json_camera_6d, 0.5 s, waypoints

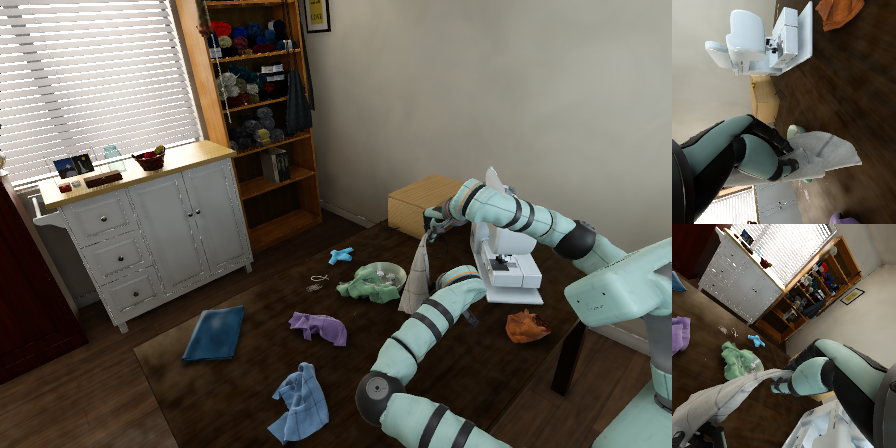R 237 35 934, 0 77 64, -36 -59 72, 0, tips 12 35 106, 15 42 105, 4 37 105. L 241 195 969, -49 56 67, -50 45 -74, 3, tips 13 -32 104, 18 -48 105, 3 -49 105. Base. Camera 845, -8 -88 -47
{"right": {"position": [0.237, 0.035, 0.934], "rotation": [-0.932, 0.234, -0.278, -0.363, -0.590, 0.721], "gripper": 0.000, "thumb": [0.012, 0.035, 0.106], "index": [0.015, 0.042, 0.105], "middle": [0.004, 0.037, 0.105]}, "left": {"position": [0.241, 0.195, 0.969], "rotation": [0.715, 0.697, -0.061, -0.498, 0.446, -0.744], "gripper": 0.003, "thumb": [0.013, -0.032, 0.104], "index": [0.018, -0.048, 0.105], "middle": [0.003, -0.049, 0.105]}, "base": [0.000, 0.000, 0.000]}

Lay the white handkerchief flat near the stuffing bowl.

{"right": {"position": [0.236, 0.036, 0.933], "rotation": [-0.932, 0.234, -0.278, -0.363, -0.590, 0.721], "gripper": 0.000, "thumb": [0.014, 0.053, 0.099], "index": [0.016, 0.030, 0.100], "middle": [0.004, 0.033, 0.102]}, "left": {"position": [0.245, 0.203, 0.971], "rotation": [0.715, 0.697, -0.062, -0.498, 0.446, -0.744], "gripper": 0.000, "thumb": [0.014, -0.046, 0.098], "index": [0.017, -0.038, 0.101], "middle": [0.003, -0.044, 0.103]}, "base": [0.000, 0.000, -0.001]}
